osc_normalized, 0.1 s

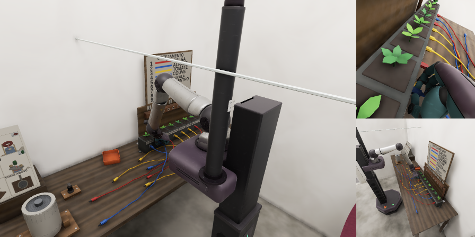R 616 -189 32, 27 0 -96, -3 -100 0, 1, tips 18 35 105, 18 58 107, 7 46 62, -10 43 56, -22 42 51. Base. Camera -363 619 834, 64 -64 -43, -69 -72 3

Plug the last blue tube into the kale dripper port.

[0.001, 0.003, 0.000, 0.000, 0.000, 0.000, 1.00, -0.010, -0.063, 0.032, -0.012, 0.062, 0.044, 0.000, 0.000, 0.000, 0.000, 0.000, 0.000, 0.000, 0.000, 0.000, 0.000, 0.000, 0.000]
